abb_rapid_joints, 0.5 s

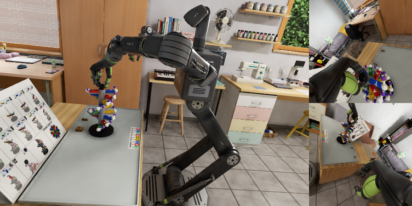R joints 96 90 -69 118 112 -79 -13, 359 -334 307, 0 0 -100, 71 70 0, 32, tips 15 23 124, 24 70 126, 6 70 125, -10 40 66, -21 39 60. L joints 124 52 -116 112 90 -51 33, 490 167 260, 0 0 -100, -88 48 0, 22, tips 17 -29 124, 23 -66 125, 6 -65 125, -10 -43 56, -22 -42 51. Torso joints 391. Base. Camera 322 1056 547, -9 -92 -37, -99 5 11
T_ROB_R: MoveAbsJ [96.5,90.0,-68.6,118.0,112.2,-78.5,-12.8], vmax, fine, tool0;
T_ROB_R: g_MoveTo 31.6;
T_ROB_R: Set_thumb [14.6,23.5,124.1];
T_ROB_R: Set_index [23.9,69.9,125.6];
T_ROB_R: Set_middle [6.1,70.2,125.0];
T_ROB_R: Set_ring [-9.5,40.2,65.8];
T_ROB_R: Set_little [-21.4,39.1,59.6];
T_ROB_L: MoveAbsJ [124.1,51.7,-116.5,112.0,89.8,-51.3,33.5], vmax, fine, tool0;
T_ROB_L: g_MoveTo 21.7;
T_ROB_L: Set_thumb [16.8,-29.1,123.6];
T_ROB_L: Set_index [23.3,-66.4,125.2];
T_ROB_L: Set_middle [6.3,-65.1,124.7];
T_ROB_L: Set_ring [-10.3,-42.9,56.1];
T_ROB_L: Set_little [-21.9,-41.7,50.7];
Set_torso [391.4];
Set_base [0.0,0.0,0.0];

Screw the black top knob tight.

T_ROB_R: MoveAbsJ [96.5,89.9,-68.6,118.0,112.2,-78.5,-12.7], vmax, fine, tool0;
T_ROB_R: g_MoveTo 31.9;
T_ROB_R: Set_thumb [14.6,23.4,124.1];
T_ROB_R: Set_index [23.9,70.7,125.7];
T_ROB_R: Set_ring [-9.6,40.3,65.4];
T_ROB_R: Set_little [-21.1,39.3,59.2];
T_ROB_L: MoveAbsJ [119.6,53.2,-112.7,107.5,100.9,-50.1,10.9], vmax, fine, tool0;
T_ROB_L: g_MoveTo 6.6;
T_ROB_L: Set_thumb [15.7,-56.1,112.7];
T_ROB_L: Set_index [21.4,-51.3,120.6];
T_ROB_L: Set_middle [5.6,-51.6,119.2];
T_ROB_L: Set_ring [-10.7,-42.5,55.7];
T_ROB_L: Set_little [-21.2,-40.9,51.4];
Set_base [-0.1,0.0,0.0];
